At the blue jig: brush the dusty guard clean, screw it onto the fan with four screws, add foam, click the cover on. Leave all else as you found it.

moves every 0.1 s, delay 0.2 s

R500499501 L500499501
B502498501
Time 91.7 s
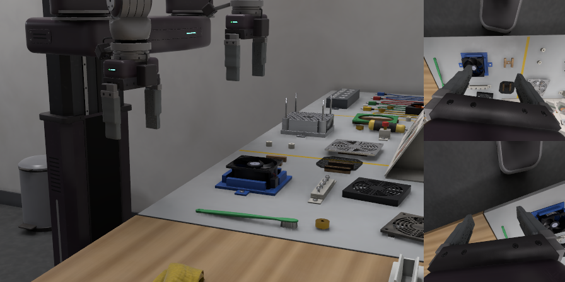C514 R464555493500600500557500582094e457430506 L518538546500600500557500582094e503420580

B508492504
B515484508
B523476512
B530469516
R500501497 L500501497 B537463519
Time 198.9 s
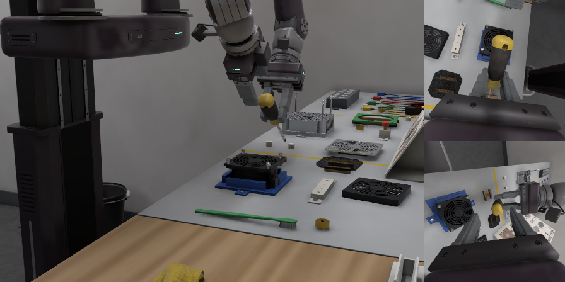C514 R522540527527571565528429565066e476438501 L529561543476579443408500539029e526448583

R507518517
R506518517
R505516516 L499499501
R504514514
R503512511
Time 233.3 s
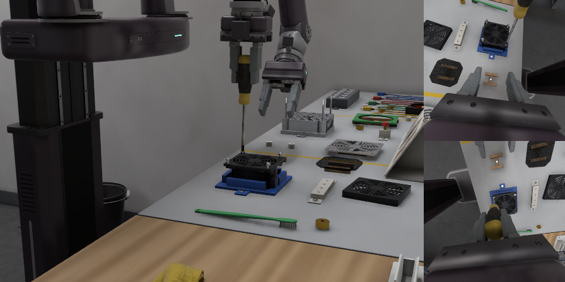C514 R517537532500600500582501443030e477424526 L535560559474574438408500539055e532450598

R498501499499531500500
R498498499500507500500
R498495499500498500500
R498493500500494500500
R499495501500476500500
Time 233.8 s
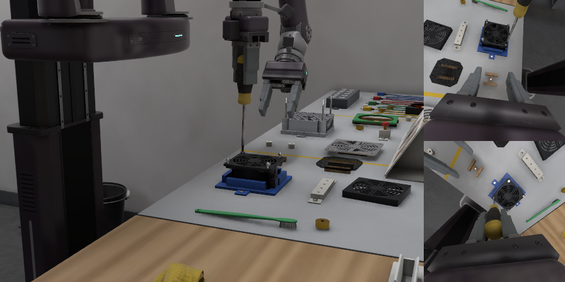C514 R517537532500600500547500412030e476423526 L535560559474574438408500539055e532450598

R499498501500455500500
R499499501500445500500
R499499501501443500500
R499499501501443500500
R499500500501443500500
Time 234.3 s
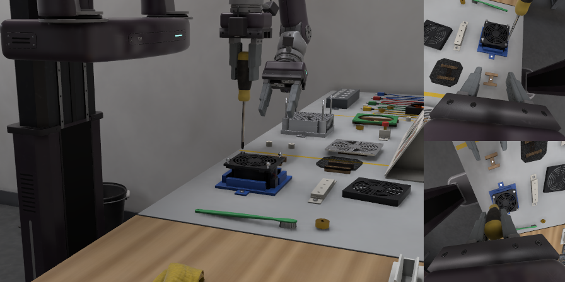C514 R517536533500600500595500470030e476422526 L535560559474574438408500539055e532450598

R498500500500442500500
R498499501500442500500
R498499501500442500500
R498499500501443500500
R497500500501443500500
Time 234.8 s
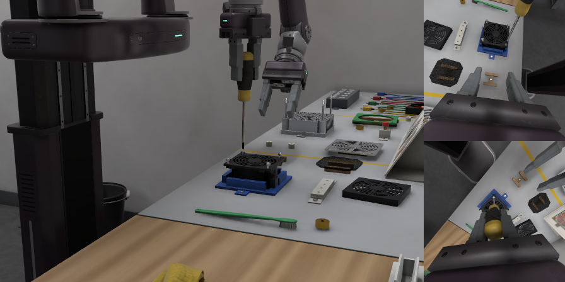C514 R516536533500600500572500569030e476422526 L535560559474574438408500539055e532450598

R497499499500442500500
R498499499500442500500
R498499499500443500500
R498500499500443500500
R498500499500442500500
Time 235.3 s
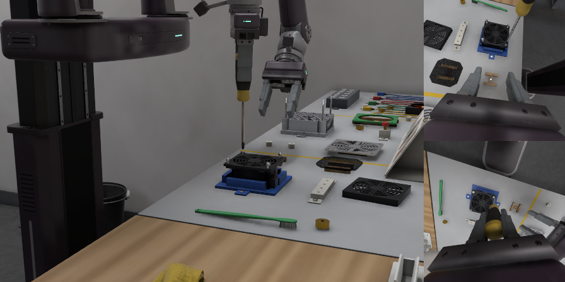C514 R516536533500600500474500597030e476422526 L535560559474574438408500539055e532450598

R498499499500442500500
R498499498500443500500
R498499498500443500500
R499500498500442500500
R500499499501442500500
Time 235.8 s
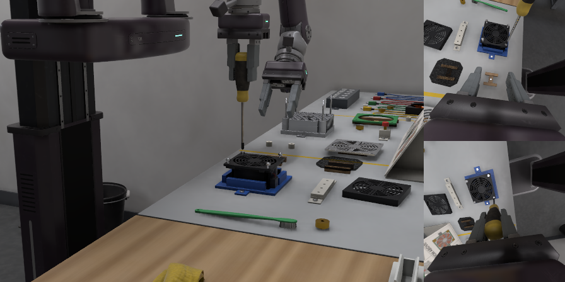C514 R515536532500600500403500524030e476422526 L535560559474574438408500539055e532450598

R499500499501446500500
R499503499500466500500
R498506500
R499505500500498499500
hold
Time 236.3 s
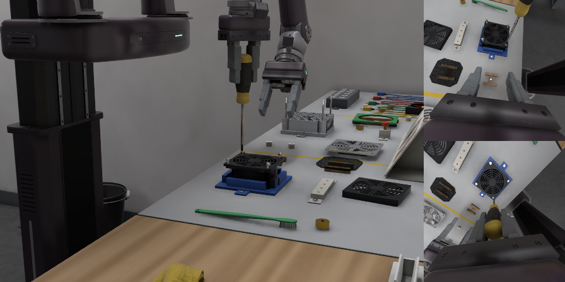C514 R516537532500600500412500453030e477423526 L535560559474574438408500539055e532450598

hold
hold
R499502500500525500500
R498502501500549500500
R498502501500558500500
